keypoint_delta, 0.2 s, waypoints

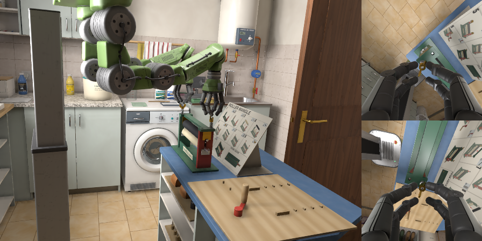R 152 250 1248, 1 100 -2, 80 0 60, 15, tips 18 -16 147, 18 15 146, -18 16 146, -18 -15 146. L 25 249 1523, -1 100 1, 90 1 -43, 14, tips 19 15 147, 18 -15 147, -18 -15 146, -18 16 146. Base. Camera 524, 1 23 97, 100 -6 0

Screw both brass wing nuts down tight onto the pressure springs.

R500500499515499493484499507t500501500i500500500m500500500r500501500 L500501501508500515493500481i500500500m500500500r500500500 B500500500
